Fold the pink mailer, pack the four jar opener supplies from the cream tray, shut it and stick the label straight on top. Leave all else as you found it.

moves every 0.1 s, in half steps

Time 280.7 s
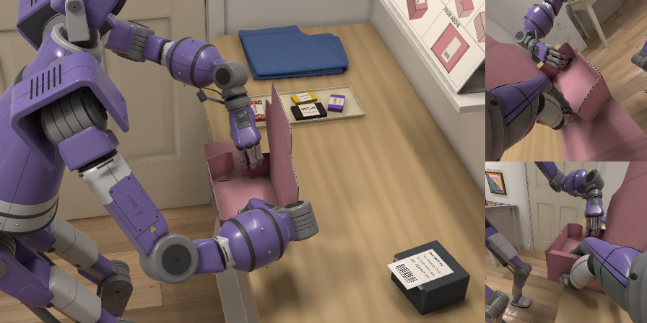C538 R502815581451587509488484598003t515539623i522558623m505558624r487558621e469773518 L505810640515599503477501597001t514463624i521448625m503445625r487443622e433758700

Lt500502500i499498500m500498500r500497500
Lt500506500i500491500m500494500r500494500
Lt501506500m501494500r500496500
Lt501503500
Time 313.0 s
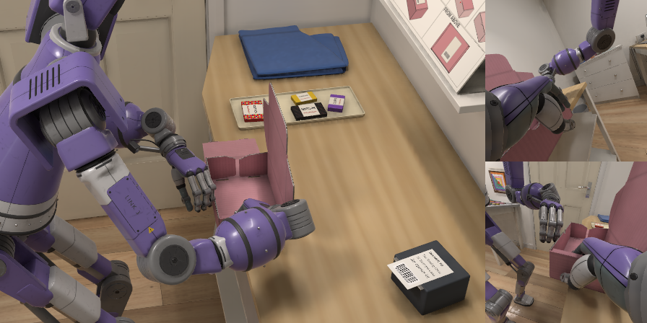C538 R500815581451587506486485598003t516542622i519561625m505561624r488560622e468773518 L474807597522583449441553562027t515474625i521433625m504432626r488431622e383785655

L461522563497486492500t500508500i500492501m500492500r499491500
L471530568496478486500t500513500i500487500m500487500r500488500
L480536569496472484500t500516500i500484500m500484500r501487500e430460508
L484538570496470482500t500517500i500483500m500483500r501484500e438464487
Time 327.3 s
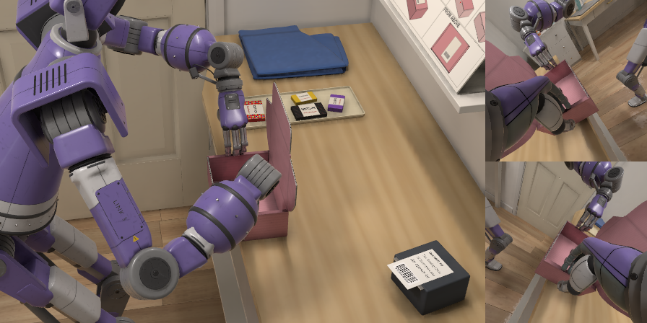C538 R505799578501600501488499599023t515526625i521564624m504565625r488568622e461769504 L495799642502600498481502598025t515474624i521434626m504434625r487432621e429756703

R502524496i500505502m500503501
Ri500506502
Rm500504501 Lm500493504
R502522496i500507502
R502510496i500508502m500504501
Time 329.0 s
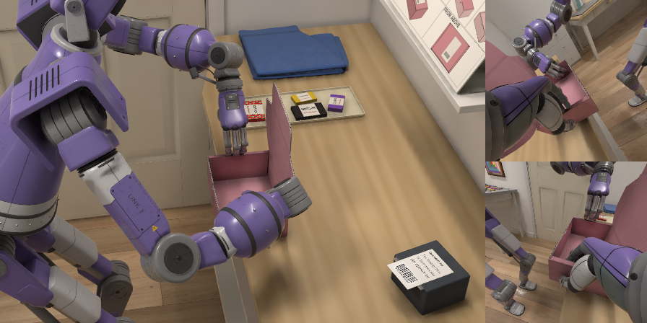C538 R500812581457590493485500599011t515537622i521561625m504564625r488563622e470772518 L495799642502600498481502598025t515474624i521433625m504434625r487432621e429756703

R500512500t502516494i499489496m500495498 Li500499501m499486506
Rt501512496i500491497r500495498
Rt501514495i500490497m500496499 Lm499485505
Rt503525487i499483493m501492497r501494498 Lm499485506
Rt504529484i499481492r501494498
Rt504530484i499480492m500491497 Lm499485506
hold
Rm500491496 Lm499484506
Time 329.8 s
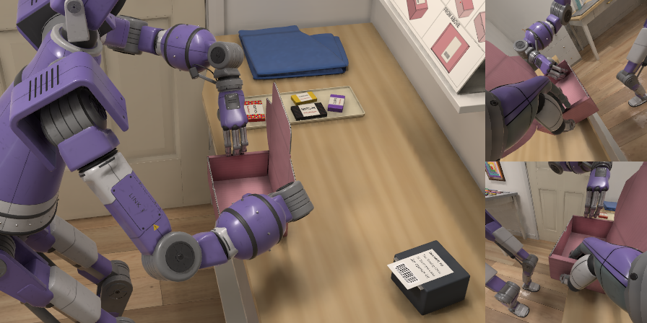C538 R499814581453588492486501599004t516540622i520558625m503560624r488560622e470772518 L495799642502600498481502598026t515474624i521432626m504433625r487432621e429756703

R502504498500500500500
R502504498506500501500
R504504496514502500500
R504504496518502502500 Lm498483506
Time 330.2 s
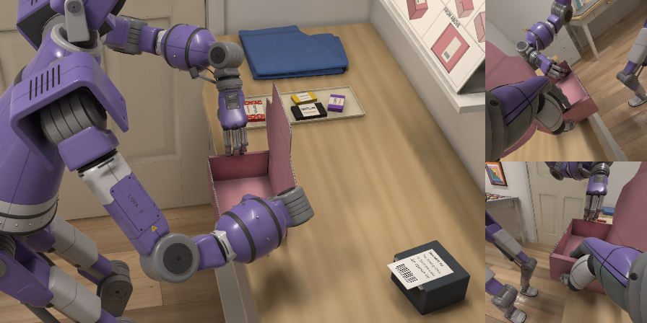C538 R499814581452588499486494599003t516541622i520559625m504560624r488560622e469773518 L495799642502600498481502598026t515474624i521432626m504433625r487432621e429756703

R504502496518500502500
R504502496518500502500
R502500498516502502500i500479490r500494498 Lm499483505
R502500498510502501500
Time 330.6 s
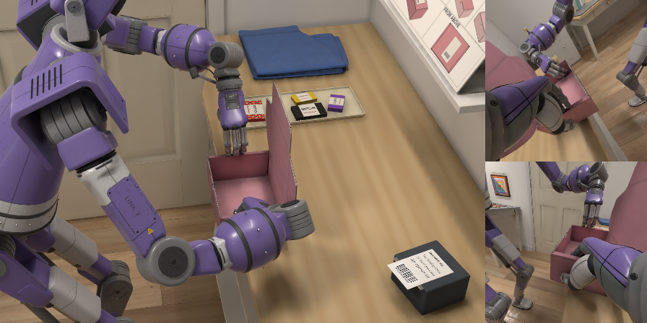C538 R499814581450586510486481597003t516542621i519560625m504560624r487559622e467774517 L495799642502600498481502598026t515474624i521432626m504433625r487432621e429756703

Rt502521489i500483493m501493497r500496498
R502502502498500500500t501507497i501494498m500498499r501499499 Lm499482506
R502502502496500500500t500499500i501500500m500501500r501501500
R502502502494500499500t500499500i501501500m500501500r501502500
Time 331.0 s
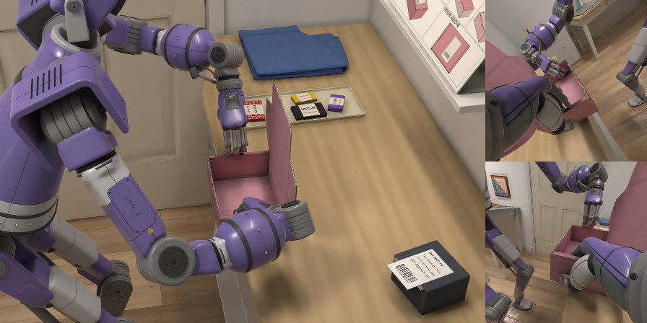C538 R499814581450586509486482597005t516541622i520561625m504561625r488560622e467774517 L495799642502600498481502598026t515474624i521432626m504433625r487432621e429756703

R502504502492500499500t500498500i500502500m500502500r500502500 Li500501499
R502504502494500499500t500498500i500502500m500502500r500503500
Rt500493501i500505500m500505500r500506500
Rt499491502
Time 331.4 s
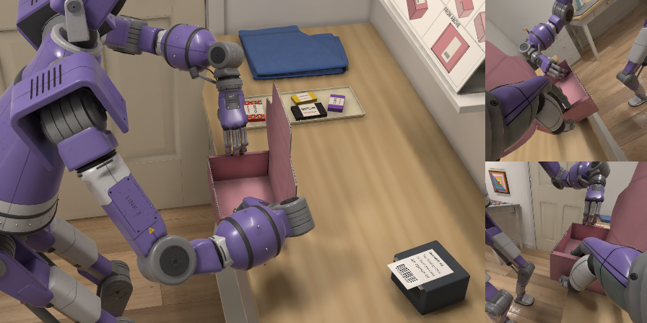C538 R499814581451587506486486598015t516535622i520565625m504565625r488565622e468773518 L495799642502600498481502598026t515474624i521433625m504433625r487432621e429756703

Rt499492502i501502500m500502500 Lm498482506
Rt499495501 Li500500501
Rt500497501
hold
hold
R502500500t500499500
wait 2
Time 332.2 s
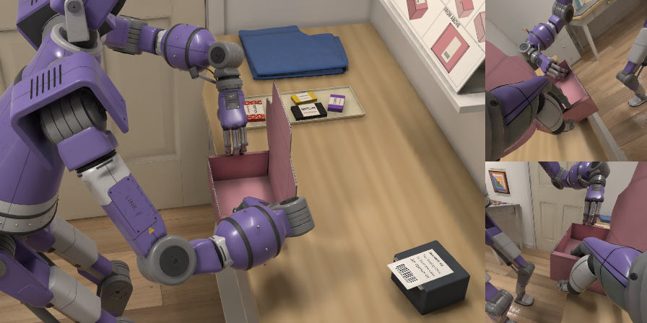C538 R499814581451587506486486598024t515527624i521566625m504566625r488567622e468773517 L495799642502600498481502598026t515474624i521433625m504433625r487432621e429756703

Li500500499
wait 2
R508482503498502486500t500499500i500501500m500501500
R515462506497504472500 Lm499481506
R515454506494502466500 Li500500501
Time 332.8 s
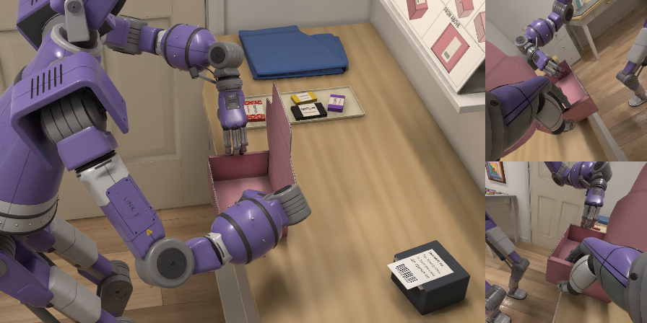C538 R502809581463593505486489598026t515526624i521567625m504567625r488567622e467772515 L495799642502600498481502598026t515474624i521433625m504433625r487432621e429756703

R513456505494502466500
R513454505496500464500
R512454503496500466500
R510460497495500470500
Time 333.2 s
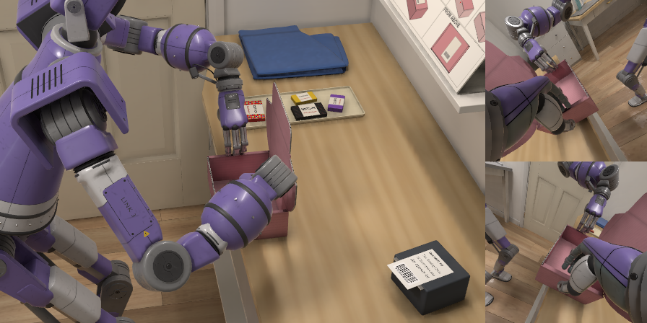C538 R505799582488599501485497599026t515526624i521567625m504567625r488567622e466770510 L495799642502600498481502598026t515474624i521433626m504433625r487432621e429756703

R507466491495502474500
R502482482498504482500 Li500500499
R497496476501504490500
R498510482
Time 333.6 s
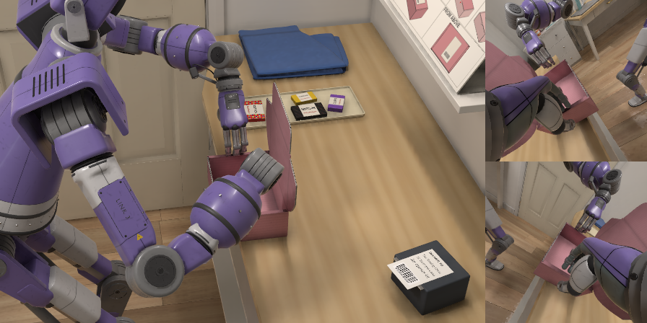C538 R505796578500600500487500599026t515526624i521567625m504567625r488567622e464768504 L495799642502600498481502598026t515474624i521433625m504433625r487432621e429756703

R501518492
R502520500
R502518502 Li500500501
R502516502
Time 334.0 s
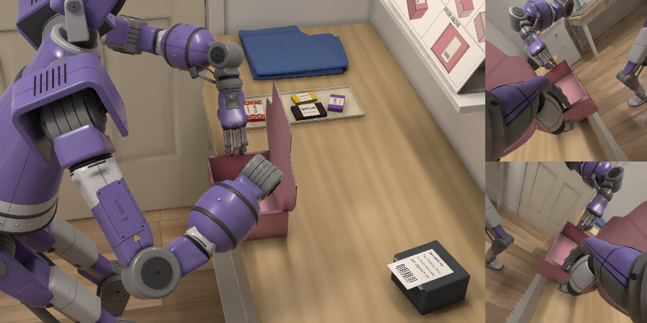C538 R505799578500600501487499599025t515526624i521566625m504567625r488567622e462768503 L495799643502600498481502598026t515474624i521432625m504432625r487432621e429756703

R502520500
R502526498 L498528502
R502530496 L498532502
Ri500504502m500502501 Li500500499
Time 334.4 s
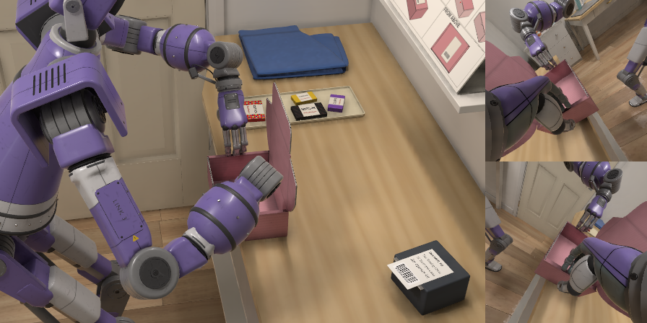C538 R505799578500600503487497599024t515526624i521564624m504566624r488567622e462768503 L495799643503600498481503598026t515474624i521433626m504432625r487432621e429756703

Ri500505502
Ri500506503m501503502 Lm498482506
hold
R501526494i500507503m501504502
R502516496i500508503m500504502 L498526504i500500501m499482506
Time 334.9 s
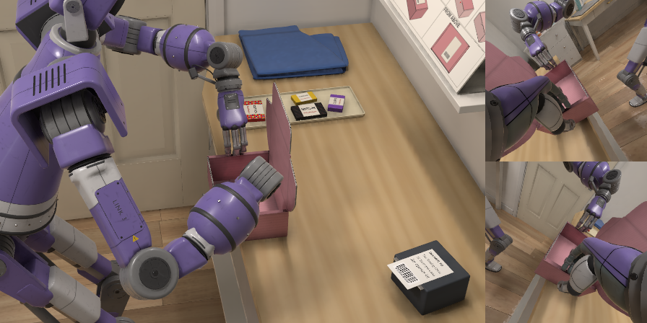C538 R505799578500600503487497599024t515526624i521565625m505566625r488567622e462768503 L495799642503600498481503598026t515474624i521433625m504433625r487432621e429756703

R502502498 L498522504
R502492504494500501500i500507502 L500520502
R501486512496498504500i500502500m500499500 L498518502m499483506
R502500520498496514500t500501500i500498499m500497499 L498518502
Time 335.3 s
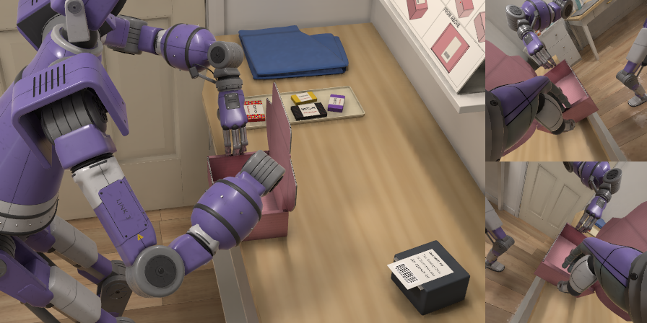C538 R505797579497600500486499599028t515526624i521570626m504569626r488567622e464768504 L495799643502600498481502598027t515474624i521432626m504431626r487432621e429756703

R502520522499496526500i500496499
R500534516504498532500i500497499 Li500501499m499484505
R494540505506500534500
R492546497506500536500 Li500502499m499485505
